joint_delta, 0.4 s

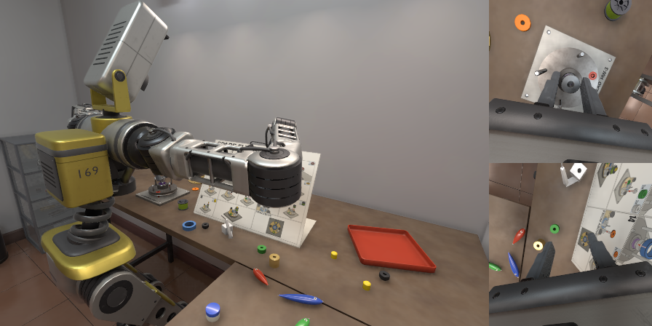R joints 115 91 -107 123 -76 98 -91, 298 -357 147, -10 14 -98, 83 56 0, 54. L joints 112 75 -122 139 -89 59 -15, 303 193 87, 8 -33 -94, -97 -24 0, 35. Torso joints 361. Base. Camera -273 -723 453, 75 60 -28, 63 -78 1

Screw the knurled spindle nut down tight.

L507418508497487563583500 B500500500
